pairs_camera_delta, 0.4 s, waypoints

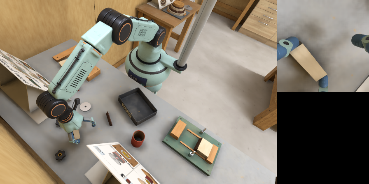R -268 177 743, 8 54 84, 79 47 -38, 90, tips 0 -50 147, 50 29 147, -44 26 147. Base. Camera 1609, 16 -61 -77

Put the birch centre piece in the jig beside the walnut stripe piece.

position x=+0 y=+0 z=+0 rotation rx=+0.0 ry=+0.3 rz=-0.2 grip=-17 thumb thumb_x=+0 thumb_y=+9 thumb_z=-2 index index_x=+0 index_y=+0 index_z=+0 middle middle_x=+6 middle_y=-8 middle_z=-2 | base forward=+0 left=+0 turn_left=+0.0
